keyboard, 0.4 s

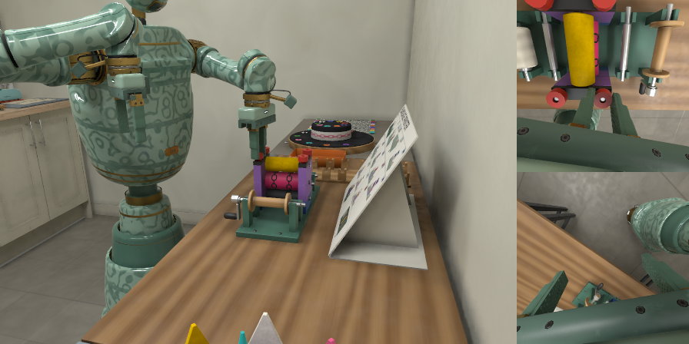R -274 164 827, 0 100 0, -55 0 84, 110. L -7 257 977, 0 100 0, -48 0 -88, 24. Base. Camera 424, -1 30 95, 100 3 0

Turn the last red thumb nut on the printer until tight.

L> a1 f1 w1 e47 x10
